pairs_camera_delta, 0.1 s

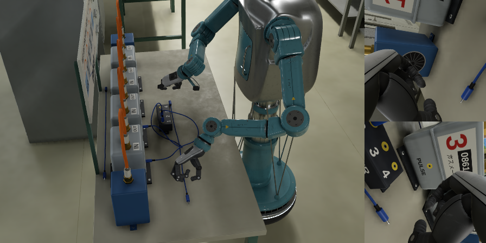R -60 -154 1952, -6 32 94, -99 8 -9, 13, tips 18 27 106, 17 67 107, 7 44 74. L 19 220 1494, 7 99 11, 99 -8 8, 13, tips 17 -27 106, 17 -67 108, 6 -43 74. Base. Camera 1204, -1 -78 -63

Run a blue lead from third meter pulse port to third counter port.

R: position x=+1 y=+27 z=+24 rotation rx=+0.9 ry=-0.3 rz=-0.4 grip=+1 thumb thumb_x=+0 thumb_y=+0 thumb_z=+1 index index_x=+1 index_y=+0 index_z=+0 middle middle_x=+0 middle_y=+0 middle_z=-1 | L: position x=+2 y=+30 z=+20 rotation rx=-0.4 ry=-0.7 rz=-0.5 grip=-1 thumb thumb_x=+0 thumb_y=+0 thumb_z=+0 index index_x=+0 index_y=+0 index_z=+0 middle middle_x=+0 middle_y=+0 middle_z=+0 | base forward=+0 left=+0 turn_left=+0.0
